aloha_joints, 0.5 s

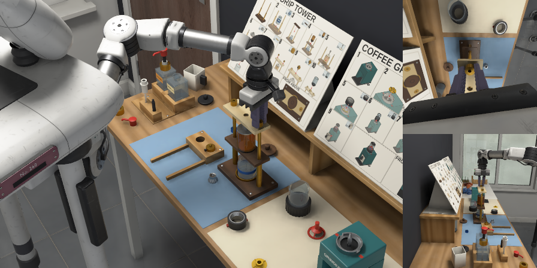R joints -29 110 91 100 70 86 -154, 709 -192 259, 0 0 -100, -100 10 0, 19. Torso joints 672. Camera -439 -973 1329, 59 51 -62, 62 -78 -5
[-0.510, 1.928, 1.584, 1.740, 1.221, 1.499, -2.687, 0.17, 0.672]

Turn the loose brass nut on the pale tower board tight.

[-0.510, 1.823, 1.495, 1.743, 1.310, 1.599, -1.627, 0.15, 0.672]
